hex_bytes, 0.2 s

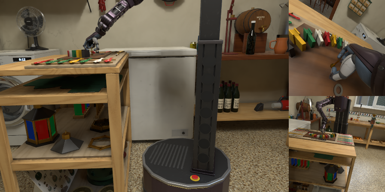R -317 70 1271, -4 99 -17, -98 0 22, 20, tips 14 16 90, 14 61 91, 5 37 63, -8 34 55, -18 32 50. Base. Camera 944, -1 27 96, 100 2 0

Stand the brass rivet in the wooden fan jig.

7F97F881D800800800CA08008008008097D9800800800800800800800800800800800800800
